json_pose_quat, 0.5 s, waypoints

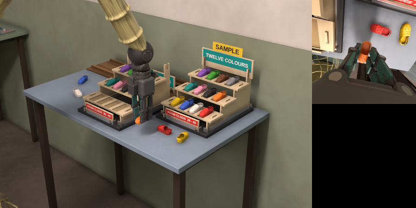R 588 -499 82, 0 0 -100, 2 -100 0, 26. Base. Camera -283 -1617 793, 58 69 -43, 76 -65 -2
{"arm": {"position": [0.588, -0.499, 0.082], "rotation": [0.002, -1.000, -0.012, -0.002], "gripper": 0.026}, "base": [0.000, 0.000, 0.000]}

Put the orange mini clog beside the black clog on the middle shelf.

{"arm": {"position": [0.638, -0.413, 0.149], "rotation": [-0.001, -0.999, -0.035, -0.002], "gripper": 0.023}}
